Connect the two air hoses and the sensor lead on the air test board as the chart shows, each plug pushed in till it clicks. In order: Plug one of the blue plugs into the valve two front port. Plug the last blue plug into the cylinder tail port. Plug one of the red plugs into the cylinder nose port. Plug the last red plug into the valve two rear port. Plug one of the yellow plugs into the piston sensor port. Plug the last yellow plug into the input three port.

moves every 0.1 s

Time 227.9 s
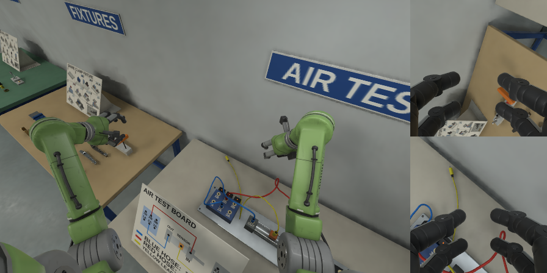C547 R564635359494590542599500515026t518479647i518521647m482521646r482479646e555621270 L417618373515564575487577437040t518528646i518472646m482472647r482528647e437622271

hold
hold
hold
hold
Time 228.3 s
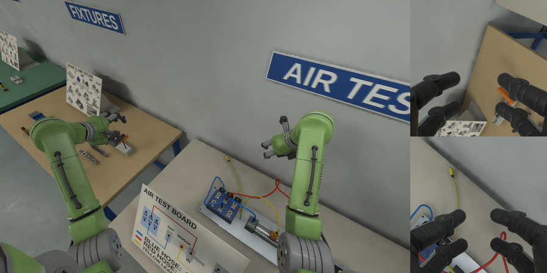C547 R564635359494591542599500515026t518479647i518521647m482521646r482479646e556621270 L417619373515564575487577437040t518528646i518472646m482472647r482528647e437622270

R497507505
R492516514500501501500
R486527523500503502500
R481535530500504502500
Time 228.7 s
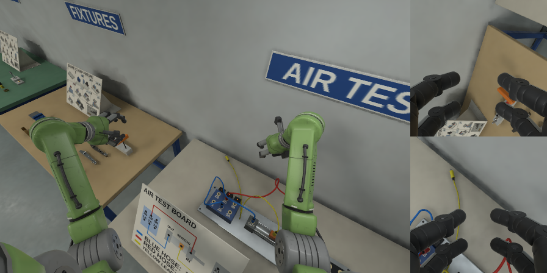C547 R561641365493591542599502513026t518479647i518521647m482521646r482479646e555623273 L417618373515564575487577437040t518528646i518472646m482472647r482528647e437622271

R477541532500505502500
R475542531500506503500
R473543528500507503500
R473543526501509503500
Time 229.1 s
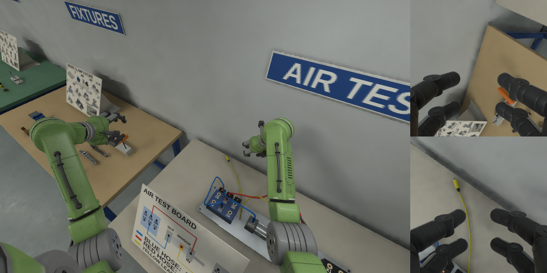C547 R551659378493591540600505504026t518479647i518521647m482521646r482479646e552626279 L417618373515564575487577437040t518528646i518472646m482472647r482528647e437622270

R473544525503510502500
R473544524504510500500
R473544524505509498500
R474541524507508497500
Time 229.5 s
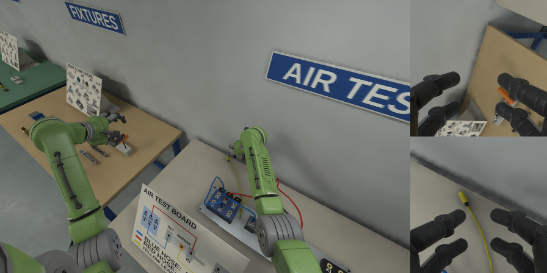C547 R540678389499590544599506490026t518479647i518521647m482521646r482479646e547627285 L417618373515564575487577437040t518528646i518472646m482472647r482528647e437622270

R476535521509506496500
R480527517510502495500
R485519512508500495500
R490512507506499497500
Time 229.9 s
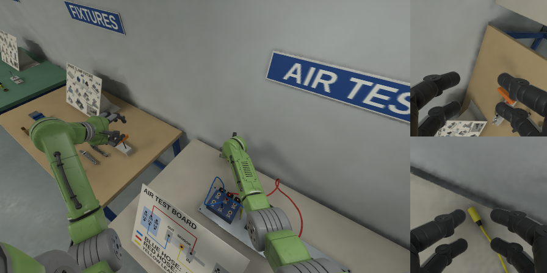C547 R532690397507585553599501486026t518479647i518521647m482521646r482479646e542628288 L417618373515564575487577437040t518528646i518472646m482472647r482528647e438622270

R496505503504499499500
hold
hold
hold
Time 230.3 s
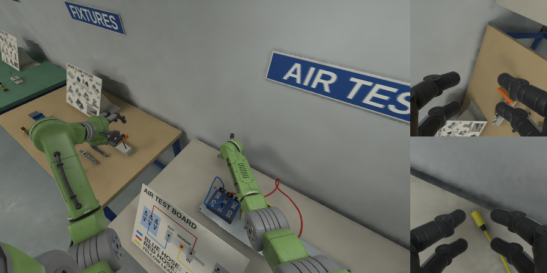C547 R531691398507583555599500487026t518479647i518521647m482521646r482479646e541629288 L417618373515564575487577437040t518528646i518472646m482472647r482528647e437622270

R501505503504499500500
R501512506509498499500
R502517508512497499500
R502519509514496499500
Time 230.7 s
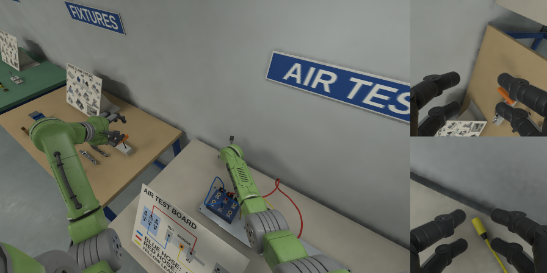C547 R531696401507577564599500489026t518479647i518521647m482521646r482479646e541631287 L417618373515564575487577437040t518528646i518472646m482472647r482528647e437622270

R503520509514496498500
R503520507513496498500
R502516507510497499500
R501513504505498500500
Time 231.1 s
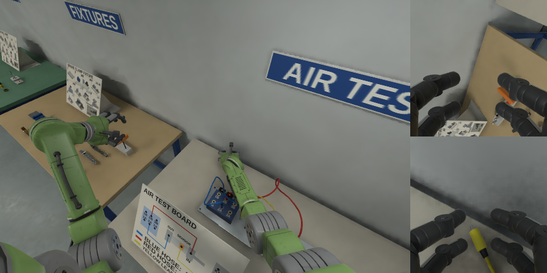C547 R531703405504565576600500494026t518479647i518521647m482521646r482479646e542632288 L417618373515564575487577437040t518528646i518472646m482472647r482528647e437622270

R501509503
R501507500
hold
R501500499
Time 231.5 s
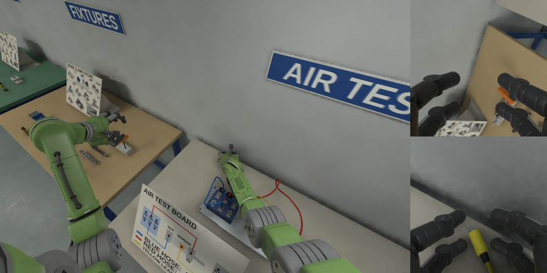C547 R531707406504564577600500495026t518479647i518521647m482521646r482479646e541631290 L417618373515564575487577437040t518528646i518472646m482472647r482528647e437622270

R501499499
hold
Rt500503500i500497500m500498500r500502500
R501499498t500505500i500495500m500496500r500504500
R501500497t500505500i500495500
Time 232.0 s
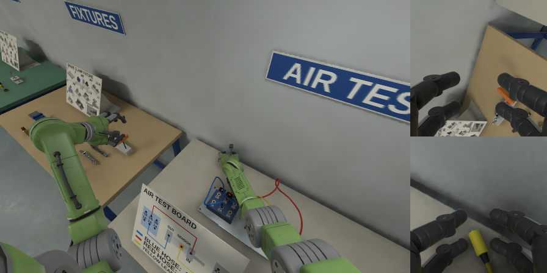C547 R532707406504564577600500495021t518482647i518519647m482519646r482481646e541631290 L417618373515564575487577437040t518528646i518472646m482472647r482528647e437622270

Rt500505500i500495500m500496500r500504500
Rt500505500i500495500m500496500r500504500
Rt500505500i500495500m500496500r500504500
Rt500505500i500495500m500496500r500504500
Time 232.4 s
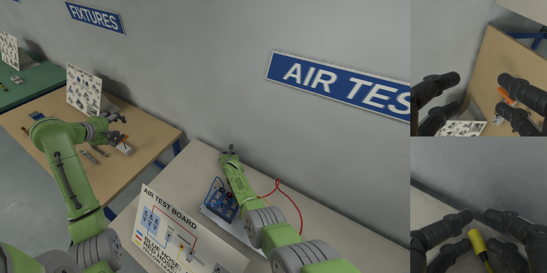C547 R532707406504564577600500495008t518488647i518513647m482515646r482484646e542631290 L417618373515564575487577437040t518528646i518472646m482472647r482528647e437622270

Rt500505500i500495500m500495500r500505500
Rt500505500i500495500m500501500r500501500
Rt500504500i500495500m500501500r500500499
Rt500502499i500495498m500494498r500506498
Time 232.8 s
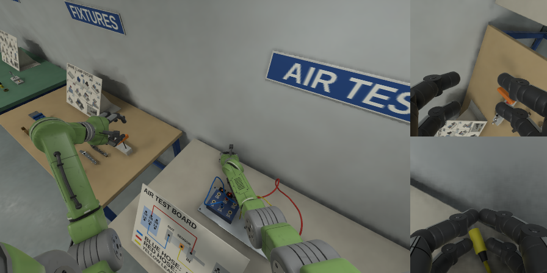C547 R532707406504564577600500495000t518494647i518508647m482515647r482485647e542631290 L417618373515564575487577437040t518528646i518472646m482472647r482528647e437622270

Rt500510494i500484491m500481492r500518492
Rt500518488i500473482m500469484r500530484
Rt500524485i500467476m500463477r500536478
hold
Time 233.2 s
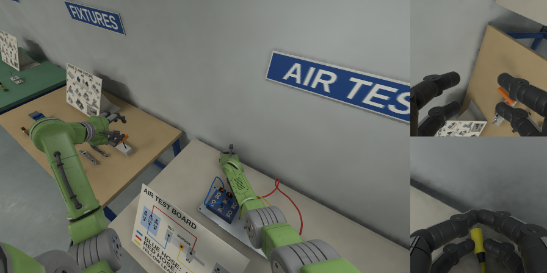C547 R532707406504564577600500495000t518495645i518505645m482511646r482488645e541631290 L417618373515564575487577437040t518528646i518472646m482472647r482528647e437622270

Rt500522486m500465478
Ri500468478
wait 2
R500488497497501500500
R498474494493502501500
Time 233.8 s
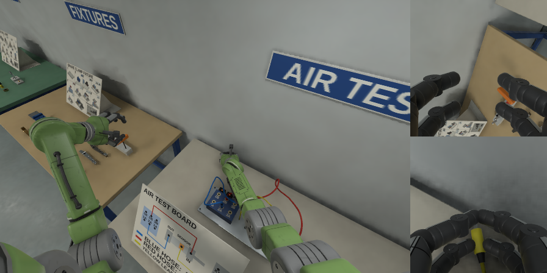C547 R532706405504565575600499495000t518496645i518505645m482511646r482489645e542632289 L417618373515564575487577437040t518528646i518472646m482472647r482528647e437622270

R495455491489502502500
R495445486485502502500
R497438481483502502500
R501438476482503502500
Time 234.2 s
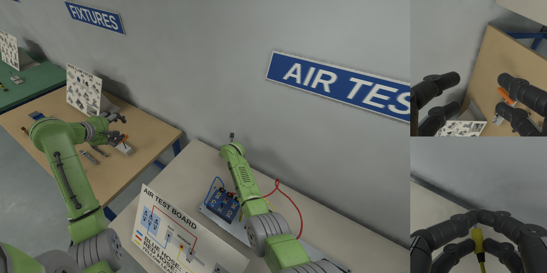C547 R530686400505579562600501492000t518496645i518505645m482511646r482489645e542630285 L417618373515564575487577437040t518528646i518472646m482472647r482528647e437622270

R509442471482503501500e502486505
R518448467483503501500
R529457464484503502500
R537464461485503502500
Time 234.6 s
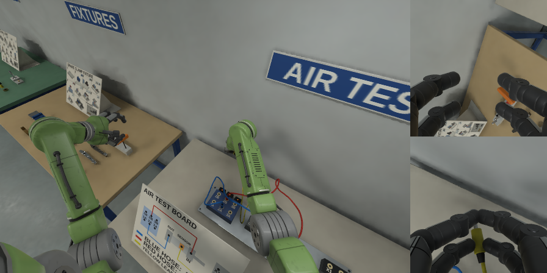C547 R537665386505591542599500488000t518496645i518505645m482511646r482489645e544625284 L417618373516564575487577437040t518528646i518472646m482472647r482528647e438622270

R543471459486504502500
R546475459487504502500
R547478459488504502500
R546480460490504501500
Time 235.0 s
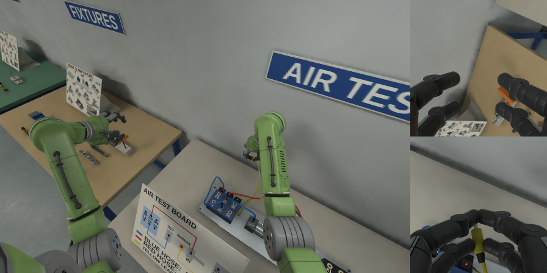C547 R555655369504596526599501483000t518496645i518505645m482511646r482489645e551621280 L417618373515564575487577437040t518528646i518472646m482472647r482528647e437622270

R541483464491504501500
R535486470492503501500
R526490478494502501500
R517493485496501500500e505487496 Le500501501
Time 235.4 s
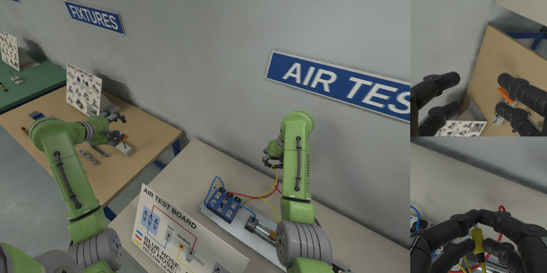C547 R569649356503599516598501479000t518496645i518505645m482511646r482489645e555617276 L417618373515564575487577437040t518528646i518472646m482472647r482528647e437622270

R509496492497501500500
hold
hold
hold
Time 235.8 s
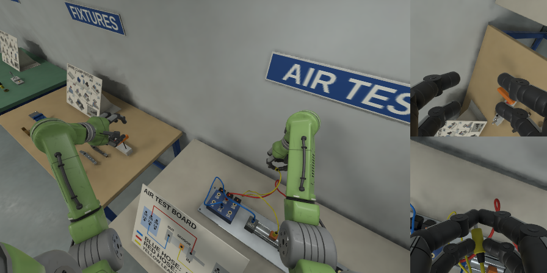C547 R571649354503599514598500478000t518496645i518505645m482511646r482489645e556615275 L417619373515564575487577437040t518528646i518472646m482472647r482528647e437623270

hold
hold
hold
hold
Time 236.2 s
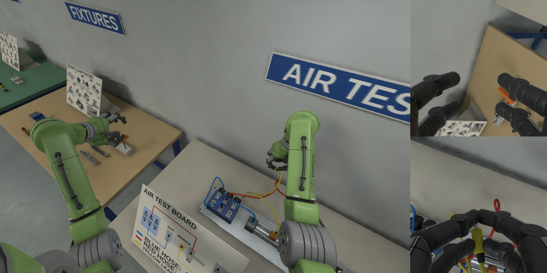C547 R571649355503599514598500478000t518496645i518505645m482511646r482489645e556615275 L417619373515564575487577437040t518528646i518472646m482472647r482528647e437623270

hold
hold
B500501499
B501502496
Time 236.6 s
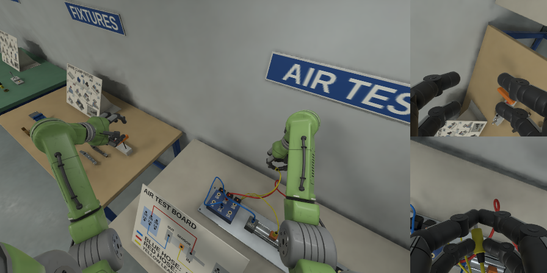C547 R571649355503599514598500478000t518496645i518505645m482511646r482489645e556615275 L417619373515564575487577437040t518528646i518472646m482472647r482528647e437623270

B501504493
B502505491
B502507489
B503508487
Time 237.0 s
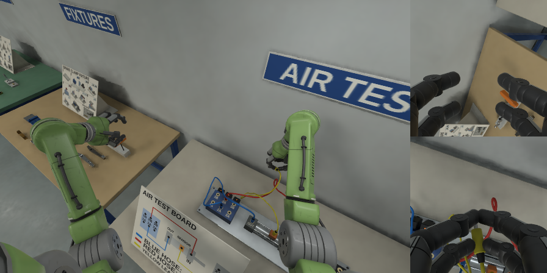C547 R571649355503599514598500478000t518496645i518505645m482511646r482489645e556615275 L417619373515564575487577437040t518528646i518472646m482472647r482528647e437623271

B503509485
B504509484
B503510483
B503510482
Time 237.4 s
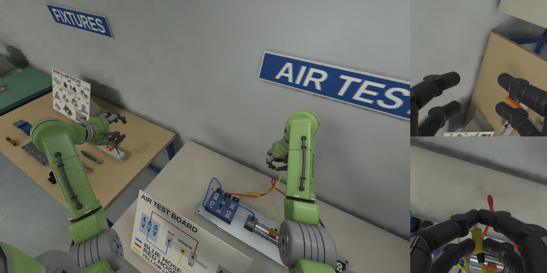C547 R571649355503599514598500478000t518496645i518505645m482511646r482489645e556615275 L417619373515564575487577437040t518528646i518472646m482472647r482528647e437623270

B503510482
B504510483
B504509485
B503508486
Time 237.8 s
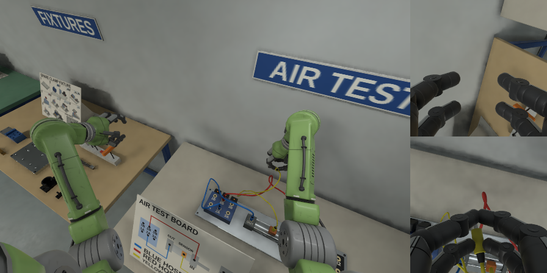C547 R571649355503599514598500478000t518496645i518505645m482511646r482489645e556615275 L417619373515564575487577437040t518528646i518472646m482472647r482528647e437623271

B502507487
B502506489
B502505492
B501503495
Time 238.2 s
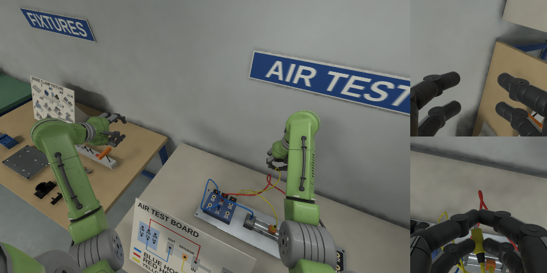C547 R571649354503599514598500478000t518496645i518505645m482511646r482489645e556615275 L417619373515564575487577437040t518528646i518472646m482472647r482528647e437623270

B500502497
hold
B501502497
B501503495
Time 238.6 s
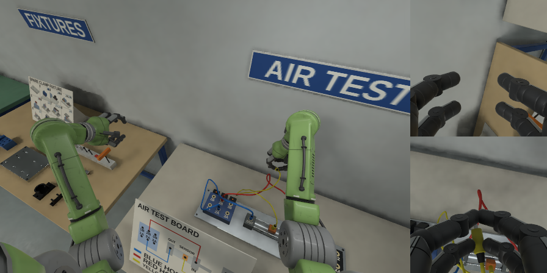C547 R571649355503599514598500478000t518496645i518505645m482511646r482489645e556615275 L417619373515564575487577437040t518528646i518472646m482472647r482528647e437623270

B502504492
B502506490
B503507488
B503508486
